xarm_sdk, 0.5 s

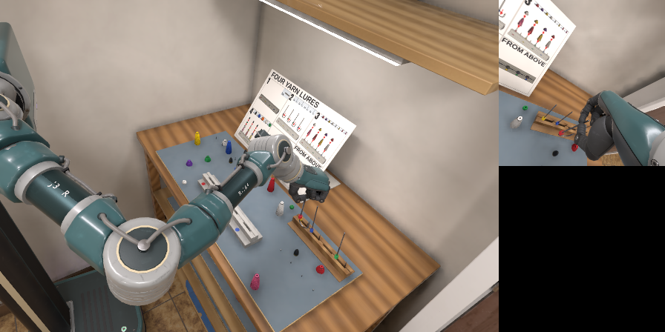R 657 -317 180, 12 -10 -99, 98 -12 14, 0, tips 18 37 106, 20 50 108, 6 44 64, -10 41 57, -21 40 53. Camera 239 -706 750, 39 65 -66, 89 -44 10
arm.set_servo_cartesian([656.8, -317.0, 180.0, 172.2, 5.0, 82.6])
arm.set_gripper_position(0)
arm.move_thumb(17.6, 36.9, 106.0)
arm.move_index(20.3, 50.0, 107.8)
arm.move_middle(6.3, 43.6, 64.5)
arm.move_ring(-9.5, 40.8, 57.3)
arm.move_little(-21.2, 39.6, 52.6)

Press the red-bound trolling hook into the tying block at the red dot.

arm.set_servo_cartesian([574.2, -218.7, 178.8, 172.8, 3.0, 82.6])
arm.move_thumb(18.4, 42.7, 103.2)
arm.move_index(20.6, 44.4, 104.5)
arm.move_middle(6.3, 44.6, 62.8)
arm.move_ring(-10.5, 41.6, 56.6)
arm.move_little(-21.2, 40.6, 51.8)
